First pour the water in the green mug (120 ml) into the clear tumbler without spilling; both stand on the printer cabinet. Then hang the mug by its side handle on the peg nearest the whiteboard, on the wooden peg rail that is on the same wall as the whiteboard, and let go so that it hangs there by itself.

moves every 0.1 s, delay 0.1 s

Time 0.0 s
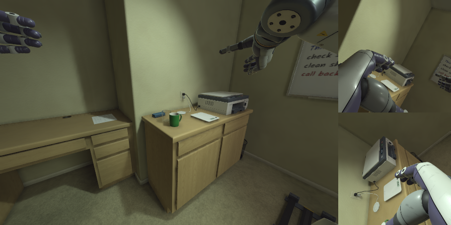C517 R554482362466516593592525529096t515488623i521606624m504606625r487607622l472604602e607513280 L436483300594520527517542411096t515512623i521394624m504394625r487393622l472396602e374563245 E465517

hold
R500499500 L500499500
R500495500e500495500 L500496500e500495500
R500490500e500490500 L500491500e500490500
R500486500e500485500 L500485500e500485500
R500482500e500482500 L500481500e500482500
R500477500e499478500 L500477500e500477501
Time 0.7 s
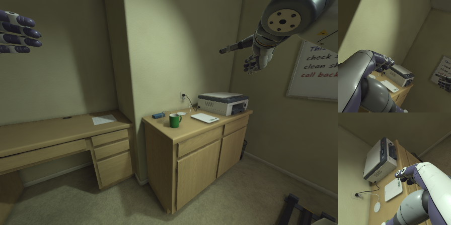C517 R554481362466516593592525529096t515488623i521606624m504606625r487607622l472604602e607513279 L436483300594520527517542411096t515512623i521394624m504394625r487393622l472396602e374563245 E465517

R500473500e498476499 L500474500e501474501
R500475500e499477499 L500476500e500476501
R500477500e500478500 L500477500e500477500
R500479500e501478500 L500478500e500478500
R500477500e500477500 L500476500e500477500
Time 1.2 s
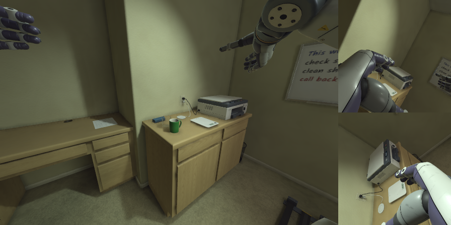C517 R554480362466517593592525529096t515488623i521606624m504606625r487607622l472604602e607512279 L436482300594520527516542411096t515512623i521394624m504394625r487393622l472396602e374561245 E465517

R500478500e500478500 L500478500e500478500
R500478500e500478500 L500478500e500478500
R500478500e500478500 L500478500e500478500
R500478500e500478500 L500478500e500478500
R500479500e500479500 L500479500e500479500
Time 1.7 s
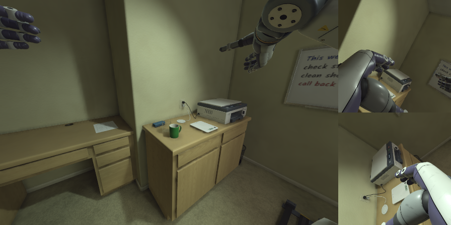C517 R554480362466517593592525529096t515488623i521606624m504606625r487607622l472604602e607511279 L436481300594520527516542411096t515512623i521394624m504394625r487393622l472396602e374560245 E465517

R500480500e500479500 L500480500e500480500
R500478500e500478500 L500479500e500479500
R500479500e501479500 L500479500e500479500
R500478500e500478500 L500478500e500478500
R500478500e500478500 L500477500e500477500
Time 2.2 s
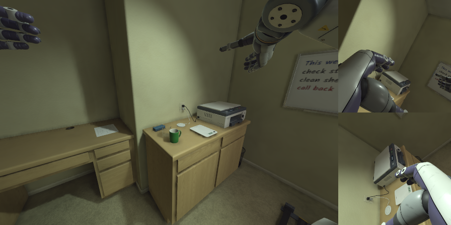C517 R554480362466516593592525529096t515488623i521606624m504606625r487607622l472604602e607511279 L436482300594520527517542411096t515512623i521394624m504394625r487393622l472396602e374560245 E465517

R500477500e500478500 L500477500e500477500
R500478500e500479500 L500479500e500479500
R500479500e500479500 L500480500e500479500
R500480500e501480500 L500480500e500480499
R500479500e500479500 L500479500e500479500
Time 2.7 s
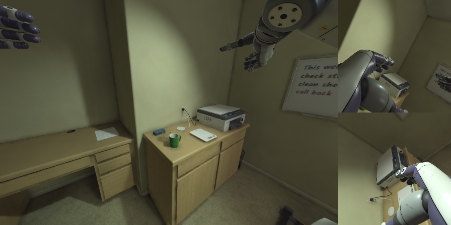C517 R554480362466517593592525529096t515488623i521606624m504606625r487607622l472604602e607512279 L436481300594520527516542411096t515512623i521394624m504394625r487393622l472396602e374561245 E465517

R500479500e500479500 L500479500e500479500
R500480500e500479500 L500479500e500479500
R500480500e501479500 L500480500e500480500
R500482500e502481501 L500482500e499482499
R500486500e502484501 L500486500e499485498
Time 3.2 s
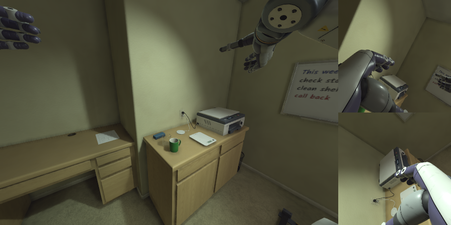C517 R554480362466516593592525529096t515488623i521606624m504606625r487607622l472604602e607512279 L436482300594520527516542411096t515512623i521394624m504394625r487393622l472396602e374562245 E465517

R500492500e502490501 L500492500e499491499
hold
L500499500
hold
R500499500
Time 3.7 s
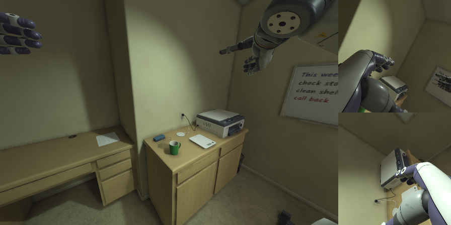C517 R554482362466516593592525529096t515488623i521606624m504606625r487607622l472604602e607514280 L436483299594520527517542411096t515512623i521394624m504394625r487393622l472396602e374563244 E465517

L500499500
hold
B500499499
B500494495
B500488489
B500481484
B500474478
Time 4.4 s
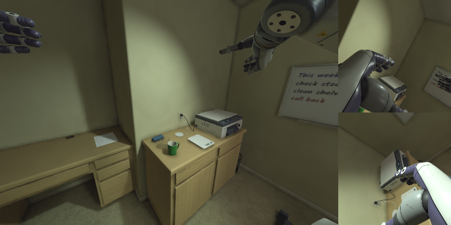C517 R554481362466516593592525529096t515488623i521606624m504606625r487607622l472604602e608513280 L436483299594520527517542411096t515512623i521394624m504394625r487393622l472396602e375563245 E465517

B501468473
B502462469
B502456464
B504451460
B507447456
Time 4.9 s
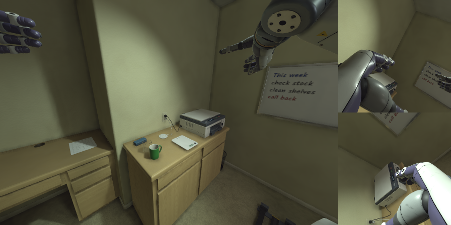C517 R554482362466516593592525529096t515488623i521606624m504606625r487607622l472604602e611513280 L436483299594520527517542411096t515512623i521394624m504394625r487393622l472396602e377563249 E465517

B509442453
B511438450
B514436448
B517435447
B520434445
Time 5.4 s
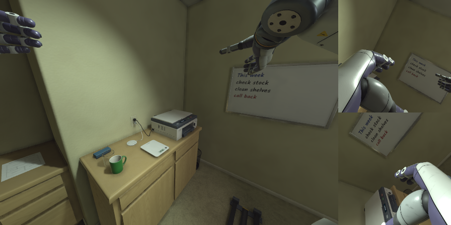C517 R554482362466516593592525529096t515488623i521606624m504606625r487607622l472604602e607513279 L436483300594520527516542411096t515512623i521394624m504394625r487393622l472396602e374563244 E465517

B524434445
B527434444
B529436444
B531439446
B533442448
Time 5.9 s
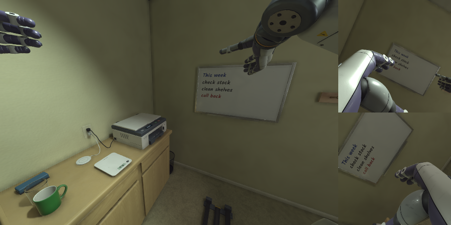C517 R554482362466517593592525529096t515488623i521606624m504606625r487607622l472604602e608514279 L436483300594520527516542411096t515512623i521394624m504394625r487393622l472396602e374563244 E465517

B533447450
B534451451
B533456455
B531461459
B529466463
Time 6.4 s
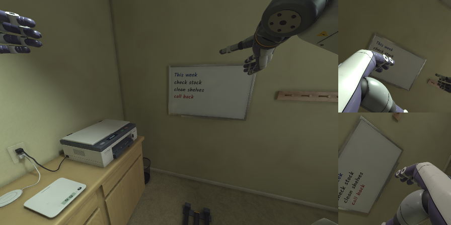C517 R554482362466517593592525529096t515488623i521606624m504606625r487607622l472604602e607514279 L436483300594520527516542411096t515512623i521394624m504394625r487393622l472396602e374563244 E465517

B525471468
B523476472
B520482477
B515486483
B510490489
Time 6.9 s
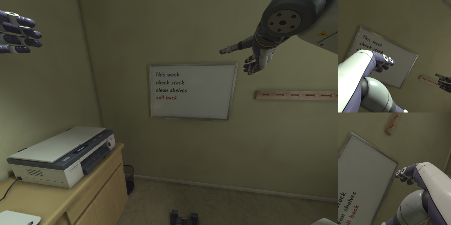C517 R554482362466516593592525529096t515488623i521606624m504606625r487607622l472604602e607513280 L436483300594520527516542411096t515512623i521394624m504394625r487393622l472396602e374563246 E465517

B505495494
hold
hold
hold
hold
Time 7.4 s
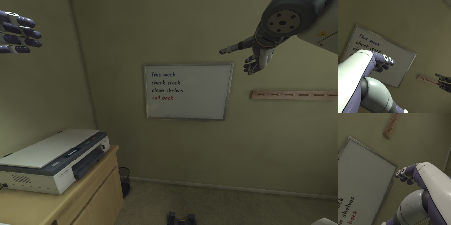C517 R554482362466516593592525529096t515488623i521606624m504606625r487607622l472604602e607513280 L436483299594520527516542411096t515512623i521394624m504394625r487393622l472396602e374563245 E465517

hold
hold
hold
hold
hold
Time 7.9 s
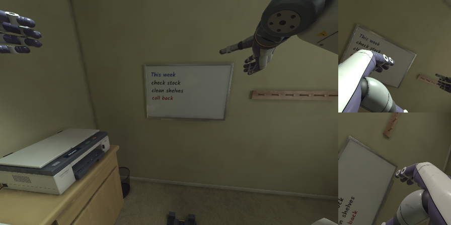C517 R554482362466516593592525529096t515488623i521606624m504606625r487607622l472604602e607513279 L436483300594520527517542411096t515512623i521394624m504394625r487393622l472396602e374563244 E465517

hold
hold
E505501
E522503
E549505
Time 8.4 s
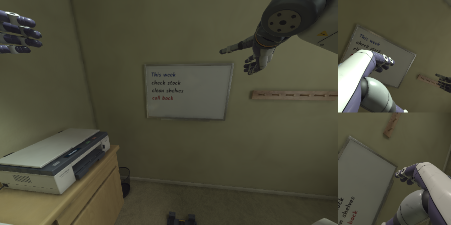C517 R555482361466516593592525529096t515488623i521606624m504606625r487607622l472604602e607513279 L436483300594520526516542411096t515512623i521394624m504394625r487393622l472396602e374563245 E465517

E580509
E609512
E633515
E650517
E658518
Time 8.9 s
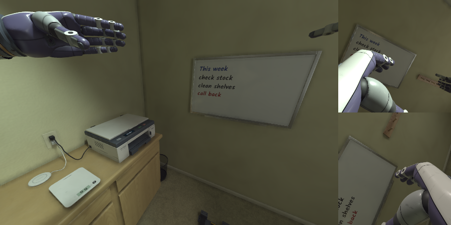C520 R605481324510516598596525486096t515488623i521606624m504606625r487607622l472604602e617512227 L472482319597520483476542412096t515512623i521394624m504394625r487393622l472396602e392562297 E491520

E657518
E648517
E630515
E604512
E572508
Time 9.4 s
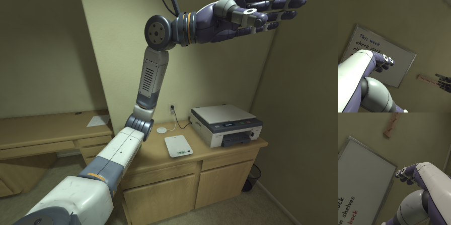C525 R639479223575516564560525424096t515488623i521606624m504606625r487607622l472604602e581511145 L540481312558520421422542453096t515512623i521394624m504394625r487393622l472396602e467560351 E534525

hold
hold
hold
hold
hold
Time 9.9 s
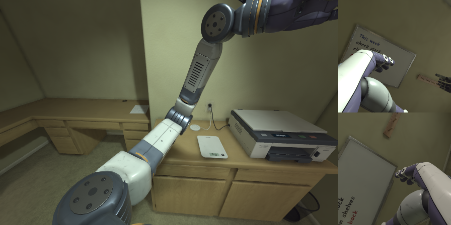C527 R630478179591516537533525409096t515488623i521606624m504606625r487607622l472604602e550510123 L563480295530520407411542480096t515512623i521394624m504394625r487393622l472396602e506560354 E553527

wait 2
L488513512499494502500
L477526524498487505500
L469534531498484506500
L467534531498484506500
L468535531498483507500
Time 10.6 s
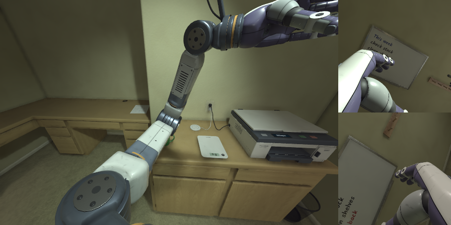C527 R630478179591517538533525409096t515488623i521606624m504606625r487607622l472604602e549510123 L556488303542520412413537467096t515512623i521394624m504394625r487393622l472396602e492566360 E553527

L470535530499483507500
L470534530499484507500
L469535532498483507500
L469535532498483507500e440519491
L469536531498483507500e447523487
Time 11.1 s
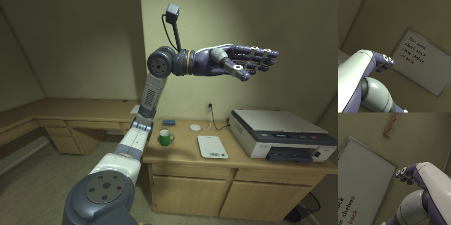C527 R630478179591516538533525409096t515488623i521606624m504606625r487607622l472604602e549510123 L541506319565523427424525440096t515512623i521394624m504394625r487393622l472396602e460577362 E553527

L470536530498484507500e459526484
L472535530498484507500e472530483
L472535531499483507500e485533483
L471536531498483507500e493535483
L470537532498483508500e496534482
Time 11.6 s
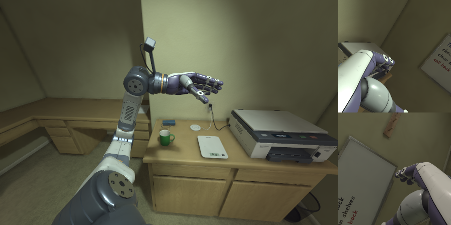C527 R630478179591516538533525409096t515488623i521606624m504606625r487607622l472604602e550510123 L526525336581529448443515419096t515512623i521394624m504394625r487393622l472396602e442591354 E553527

L471536531498483508500
L471536531498483507500
L472536531498483507500
L473536532498484507500
L473537532498484507500
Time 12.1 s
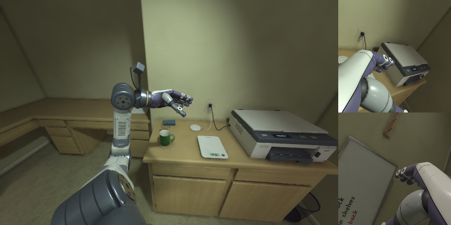C527 R630479179591516537533525409096t515488623i521606624m504606625r487607622l472604602e550510122 L511544353589538473469506405096t515512623i521394624m504394625r487393622l472396602e439608344 E553527

L473537532498483507500
L473537531498483507500
L474537531497483507500
L474538532497483506500
L475538532498483506500
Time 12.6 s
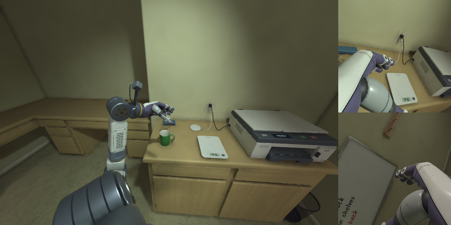C527 R630479179591516537533525409096t515488623i521606624m504606625r487607622l472604602e550510122 L497563369588548498498500400096t515512623i521394624m504394625r487393622l472396602e437620331 E553527

L476538531498483507500
L476538531498483507500
L477538531498484507500
L477540532498484506500
L478540532498484506500
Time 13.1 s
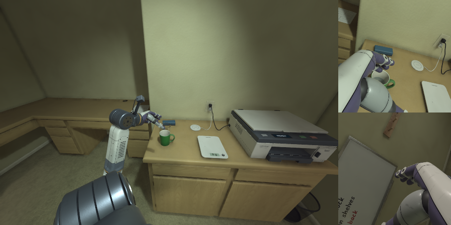C527 R630479179591516537533525409096t515488623i521606624m504606625r487607622l472604602e550510123 L484582386579558521527498404096t515512623i521394624m504394625r487393622l472396602e434629319 E553527

L479540532498484506500
L481541532498484506500
L484541531498485506500
L488541530498486505500e505506492
L494537525499489504500
